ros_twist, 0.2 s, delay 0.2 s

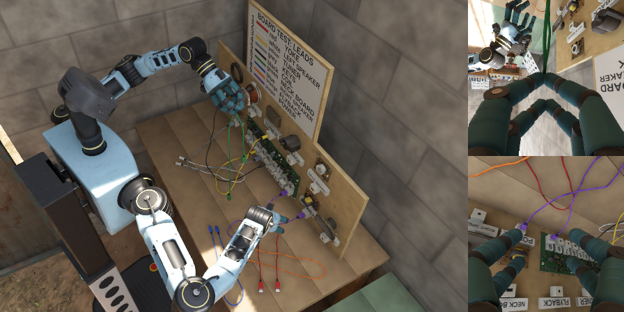R 408 -386 205, 54 20 -82, -34 94 0, 50, tips 19 -33 131, 19 33 131, -19 33 131, -19 -33 131. L 459 -157 530, 9 -80 -59, 99 11 0, 0, tips 18 4 132, 19 -8 132, -19 -5 133, -19 5 133. Base. Camera -159 -811 1318, 45 49 -75, 73 -68 0

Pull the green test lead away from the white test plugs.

right_twist: {linear: {x: 0.000, y: 0.000, z: 0.000}, angular: {x: 0.00, y: 0.00, z: 0.00}}
right_gripper: {position: 0.050}
right_thumb: {thumb_x: 0.000, thumb_y: 0.000, thumb_z: 0.000}
right_index: {index_x: 0.000, index_y: 0.000, index_z: 0.000}
right_middle: {middle_x: 0.000, middle_y: 0.000, middle_z: 0.000}
right_ring: {ring_x: 0.000, ring_y: 0.000, ring_z: 0.000}
left_twist: {linear: {x: 0.053, y: -0.025, z: -0.024}, angular: {x: 0.05, y: 0.01, z: -0.02}}
left_gripper: {position: 0.000}
left_thumb: {thumb_x: 0.000, thumb_y: 0.000, thumb_z: 0.000}
left_index: {index_x: 0.000, index_y: 0.000, index_z: 0.000}
left_middle: {middle_x: 0.000, middle_y: 0.000, middle_z: 0.000}
left_ring: {ring_x: 0.000, ring_y: 0.005, ring_z: 0.003}
cmd_vel: {linear: {x: 0.000, y: 0.000}, angular: {z: 0.00}}
